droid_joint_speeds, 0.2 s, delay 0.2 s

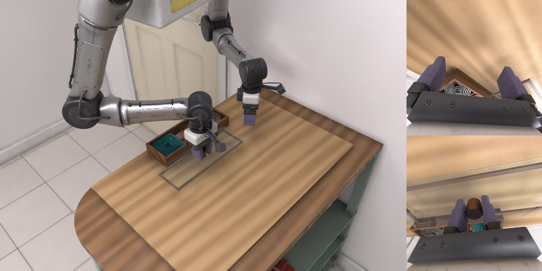R joints -21 18 -33 120 2 -92 46, 193 -138 112, 0 0 -100, -15 -99 0, 27. L joints -19 12 -32 117 0 -94 62, 216 117 112, 0 0 -100, 47 -88 0, 94. Torso joints 613. Base. Camera 720 -802 928, -46 59 -66, 81 59 -3

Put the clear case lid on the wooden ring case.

[-0.35, -0.22, -0.44, -0.11, -0.60, 0.18, 0.29, 0.85, 0.05, 0.03, 0.18, -0.07, 0.10, 0.03, 0.02, 0.00, 0.001, 0.000, 0.000, 0.00]
